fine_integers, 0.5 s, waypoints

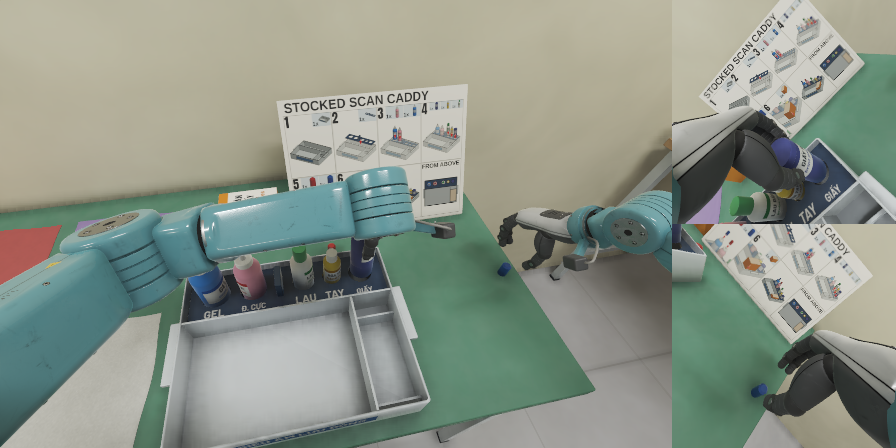R 499 -359 76, 0 -1 -100, 94 34 0, 45, tips 15 17 124, 21 77 126, 4 77 125. L 470 -49 149, 0 1 -100, -99 -10 0, 38, tips 16 -19 124, 21 -72 125, 4 -71 125. Base. Head 0 49. Camera 134 0 576, 66 0 -75, 0 -100 0
49861,-35932,7625,17951,25696,-43,4489,1494,1707,12427,2099,7672,12575,437,7720,12481,47049,-4869,14905,-23277,21007,74,3758,1600,-1879,12444,2122,-7169,12525,421,-7105,12501,0,0,0,-5,8513

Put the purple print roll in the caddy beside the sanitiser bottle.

49848,-35923,7653,17951,25694,-44,4474,1508,1687,12427,2103,7665,12578,436,7709,12483,47248,-4666,13713,-23275,21006,73,2276,1653,-3173,12238,2061,-6267,12333,469,-6720,12405,0,0,0,-35,8507
